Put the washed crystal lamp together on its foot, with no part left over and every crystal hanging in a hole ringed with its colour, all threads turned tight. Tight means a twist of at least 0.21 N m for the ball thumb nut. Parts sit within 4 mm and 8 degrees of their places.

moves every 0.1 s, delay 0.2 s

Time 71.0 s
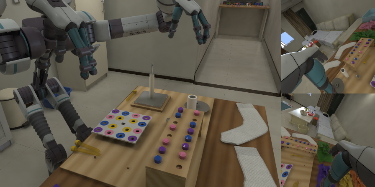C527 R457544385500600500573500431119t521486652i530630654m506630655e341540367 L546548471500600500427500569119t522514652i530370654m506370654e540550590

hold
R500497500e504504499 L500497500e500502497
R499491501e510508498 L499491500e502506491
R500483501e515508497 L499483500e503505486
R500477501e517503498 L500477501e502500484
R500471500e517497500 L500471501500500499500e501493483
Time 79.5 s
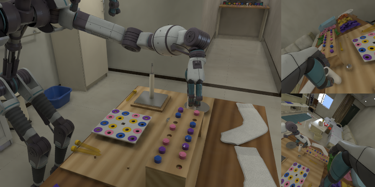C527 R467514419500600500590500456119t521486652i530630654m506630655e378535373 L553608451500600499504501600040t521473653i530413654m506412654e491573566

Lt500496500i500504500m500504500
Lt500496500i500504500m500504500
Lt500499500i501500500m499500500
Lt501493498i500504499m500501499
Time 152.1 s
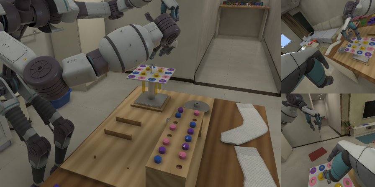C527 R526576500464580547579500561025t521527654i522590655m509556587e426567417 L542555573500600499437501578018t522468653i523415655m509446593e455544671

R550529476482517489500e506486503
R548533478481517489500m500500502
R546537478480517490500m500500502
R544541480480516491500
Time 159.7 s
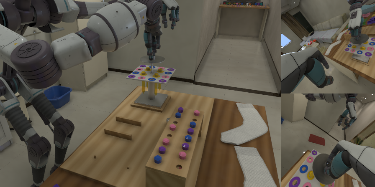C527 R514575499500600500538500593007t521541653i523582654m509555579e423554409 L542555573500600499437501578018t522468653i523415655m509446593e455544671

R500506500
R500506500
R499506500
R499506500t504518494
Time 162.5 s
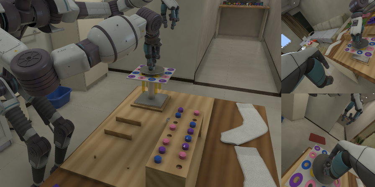C527 R514587499500600500538500593010t522539653i523584655m509555579e421560409 L543555573500600499437501578018t522468653i523415655m509446593e455544671

R506467482500503500500t500488501i499509500m500499507
R513478463500506500500t500486500i499510499m500498509e493485488
R517497447500507500500i499506500m500498509e487494484
R520516437500509500500m499500507e483503482
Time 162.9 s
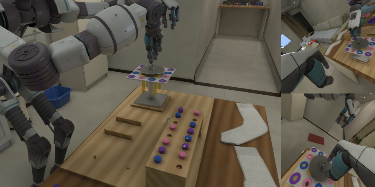C527 R517575492500600500541500591023t522529653i522592655m509554585e421554407 L542555574500600499437501578018t522468653i523415655m509446593e455544671

R520527437500509500500i500499500m499501505e482510484
R519536442500510500500i500498500e484514487
R517540447500510500500m500501502e485516490
R515547452500510500500e486519492
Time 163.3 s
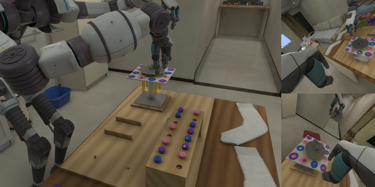C527 R524584467500600500553500585029t522524653i522593655m508554592e415557400 L542555573500600499437501578018t522468653i523415655m509446593e455544671

R514551457499509499500e487520495
R510556467499508499500e489522497
R507552477499507499500
R504542488499505500500
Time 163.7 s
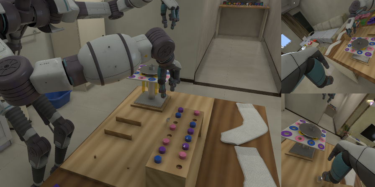C527 R529601452500600501562500578029t522524653i522593655m508554593e411563398 L542555573500600499437501578018t522468653i523415655m509446593e455544671

R502527496499503500500
R501512500
R499505501500501499500
R500499501
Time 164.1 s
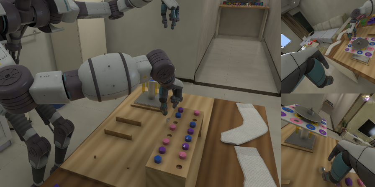C527 R531616447499600500567500574029t522524653i522593655m508554593e408570399 L543555573500600499437501578018t522468653i523415655m509446593e455544671

hold
hold
hold
R500508500
R500517500
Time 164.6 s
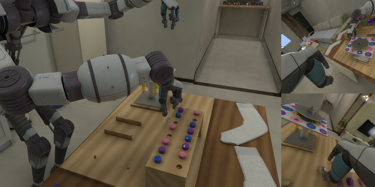C527 R531616447500600500567500574029t522524653i522593655m508554593e408571399 L542555573500600499437501578018t522468653i523415655m509446593e455544671

R500526500
R501528500
R501525500499499500500
R501519500e501505503
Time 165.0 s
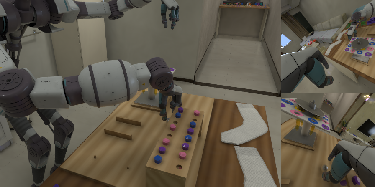C527 R531625447500600500567500574029t522524653i522593655m508554593e407575400 L542555573500600499437501578018t522468653i523415655m509446593e455544671

R500511500
hold
hold
hold
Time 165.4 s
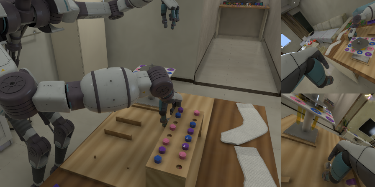C527 R531630447500600499567500575029t522524653i522593655m508554593e407576401 L542555573500600499437501578018t522468653i523415655m509446593e455544671

hold
Rt500503500i501496500
Rt500504500i501494500
hold
Rt499503500i500495500
Rt499503500i500495500
Ri500495500
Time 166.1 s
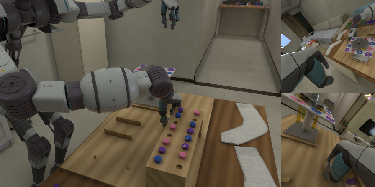C527 R531630447500600499567500575023t522527653i523588655m508554593e407576401 L542555573500600499437501578018t522468653i523415655m509446593e455544671

Rt500504500i500495500
Rt500504500i500495500
Rt500504500i500494500
Rt500504500i500499500
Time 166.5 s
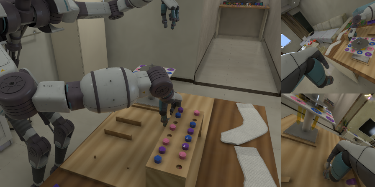C527 R531630447500600499567500575017t521531653i523582655m508555593e407576401 L542555573500600499437501578018t522468653i523415655m509446593e455544671

Ri501495499
Rt501511497i502488496m500500497
Rt502518495i503480494m500499496
Rt502520494i503480493
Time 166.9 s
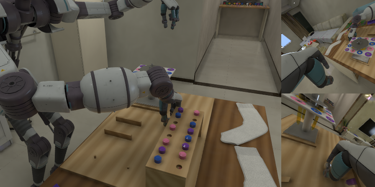C527 R531630447500600499567500575014t521533653i523580655m508555593e407576401 L542555573500600499437501578018t522468653i523415655m509446593e455544671

R500494500t502521494i503480493m500500496
R500485500i503480494m500500496
R500469501m500500496
R499452502m500500496
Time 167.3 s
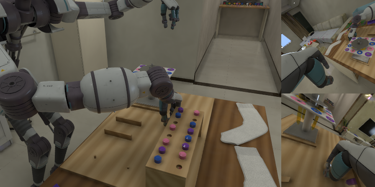C527 R531629447500600499567500575012t521533653i523578654m508554588e407575401 L543555573500600499437501578018t522468653i523415655m509446593e455544671

R499438506e505471492
R497433511m500500496e506466492
R494434518500500501500
R492436525t503521494m500500497
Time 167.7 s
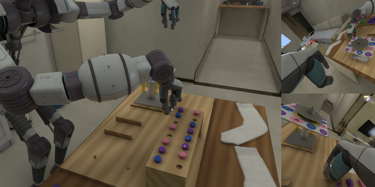C527 R531609448501600499567500575012t521533653i523578655m509554583e409565398 L542555573500600499437501578018t522468653i523415655m509446593e455544671

R490440534m500501497
R488445541e510476503
R485452548e510477504
R483459554e512479507
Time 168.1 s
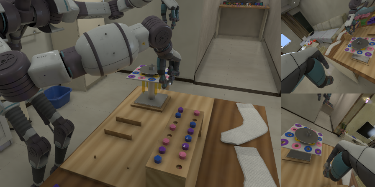C527 R527584459500600499567501574012t521534653i523578655m509555579e412555398 L542555573500600499437501578018t522468653i523415655m509446593e455544671

R481471560501501501500e513486510
R480481563e514492513
R481495559e514497514
R484509551
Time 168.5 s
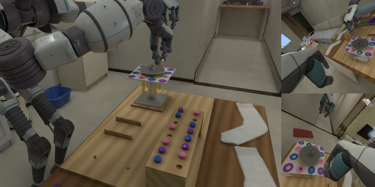C527 R520569482500600499568501574013t521534653i523578655m509555579e418548401 L542555573500600499437501578018t522468653i523415655m509446593e455544671

R489519535
R494521516
R498516503
hold
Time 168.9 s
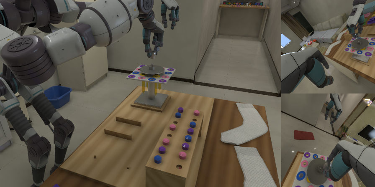C527 R515573500499600499568501574013t521534653i523578655m509555579e421551405 L542555573500600499437501578018t522468653i523415655m509446593e455544671

hold
hold
hold
R501501500
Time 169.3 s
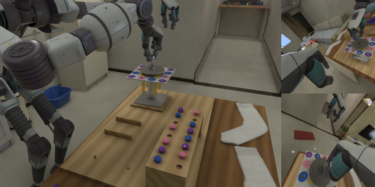C527 R514576500499600500568501574013t521534653i523578655m509555579e420553405 L542555573500600499437501578018t522468653i523415655m509446593e455544671

R502502500
R503504501500500501500
R502505502
R501506501
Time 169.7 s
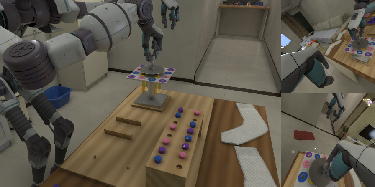C527 R515576500499600500568501574013t521534653i523578655m509555579e420553405 L542555573500600499437501578018t522468653i523415655m509446593e455544671

R500506500
R500506499
R500500500
hold
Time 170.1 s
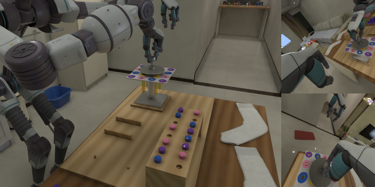C527 R515578501499600500568501574012t521534653i523578655m509555579e421554406 L542555573500600499437501578018t522468653i523415655m509446593e455544671

hold
hold
R500500499
hold
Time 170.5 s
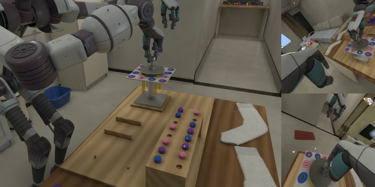C527 R515578501498600500568501574012t521534653i523578655m509555579e421554406 L543555573500600499437501578018t522468653i523415655m509446593e455544671

R500500499
R500499498
hold
R500501499
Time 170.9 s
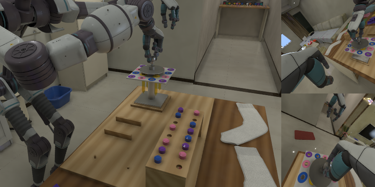C527 R515578500498600500568501574012t521534653i523578655m509555579e421554406 L542555573500600499437501578018t522468653i523415655m509446593e455544671

R499504500
R500506500
R500506500
hold
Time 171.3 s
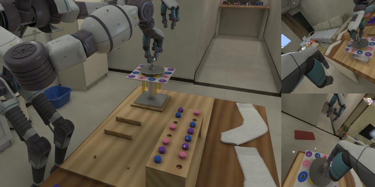C527 R515579500498600500568501574012t521534653i523578655m509555579e420555406 L542555573500600499437501578018t522468653i523415655m509446593e455544671

hold
R500500500
hold
hold
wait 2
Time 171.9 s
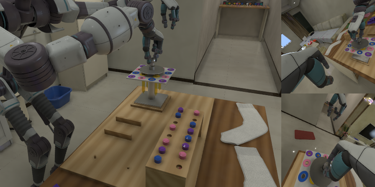C527 R515580500498600499568502574012t522534653i523579655m509555579e420555406 L542555573500600499437501578018t522468653i523415655m509446593e455544671

hold
Rt501505499i501496499m500500502
Rt500496500i500504500m500500503
Rt498496500i502504500m500500504
Rt491498500i508502500
Rt485503500i515496500m500500503
Rt482508500i516492500
Rt488510500i511491500m500500502
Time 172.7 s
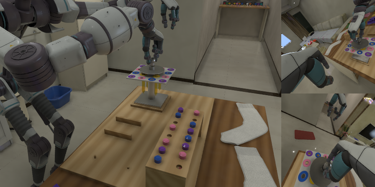C527 R515580500498600500568501574018t516531653i528582655m509555583e420555406 L542555573500600499437501578018t522468653i523415655m509446593e455544671

Rt497510500i503491499
Rt506511499i496489498m500500502
Rt509511499i493489497
Rt510506500i495492498
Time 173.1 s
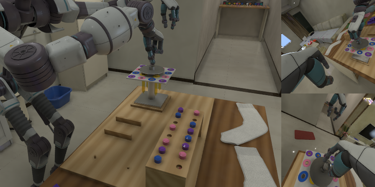C527 R515580500498600500568501574002t503541653i542572655m509555585e420555406 L542555573500600499437501578018t522468653i523415655m509446593e455544671

Ri495493498
Rt511505499i494494497
R500500500t512505499i493494497
Rt513506498i492494496m500500501
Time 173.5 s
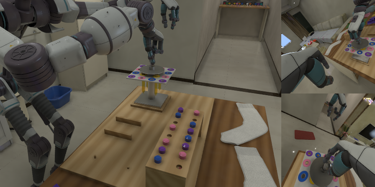C527 R515580500498600500568501574002t505541653i539572655m509555586e420555406 L542555573500600499437501578018t522468653i523415655m509446593e455544671

Rt514507498i492493497
Rt513508498i492492497
Rt513509497i494491497
Ri496490497
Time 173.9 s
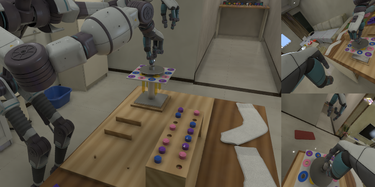C527 R515580500498600500567501574010t513536653i530577655m509555587e420555406 L543555573500600499437501578018t522468653i523415655m509446593e455544671

Rt505499500i497501500
Rt503497500i499504500
Rt501496500i500505500
Rt495498499i505502499
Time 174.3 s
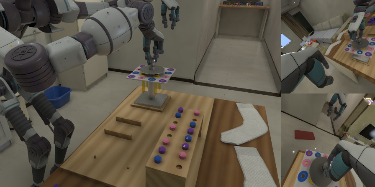C527 R515580500499600500567501574014t520533653i524580655m509555587e420555406 L543555573500600499437501578018t522468653i523415655m509446593e455544671

Rt488502500i512498500
Rt483507500i516493500
Rt485510500i515491500
Rt493510499i506491499
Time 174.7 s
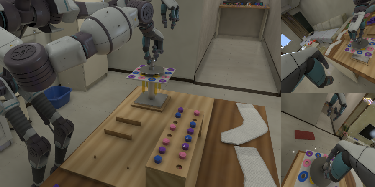C527 R515580500498600500568501574017t513531653i532582655m509555587e420555406 L542555573500600499437501578018t522468653i523415655m509446593e455544671

Rt502511499i498490498
Rt508511499i493489497
Rt510507500i494491498
Rt510506500i495493498
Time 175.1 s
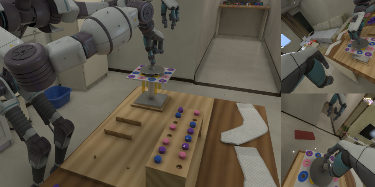C527 R515580500498600500568501574001t503542652i541572655m509555587e420555406 L542555573500600499437501578018t522468653i523415655m509446593e455544671

Rt511505500i495493498
Rt511505499i493493497
Rt513505499i493494497
Rt514506498i492493496
